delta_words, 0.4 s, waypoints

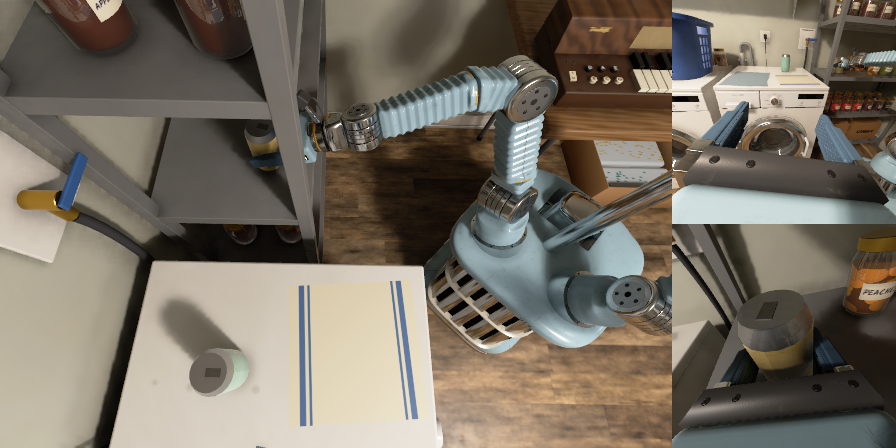R -156 586 414, -95 31 2, 2 1 100, 68. L 620 536 -157, -99 7 15, 16 13 98, 94. Camera 645, 1 93 37, 100 -1 0

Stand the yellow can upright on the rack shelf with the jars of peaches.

R right 1 down 3 tipaway 0 close 2 L tipaway 0
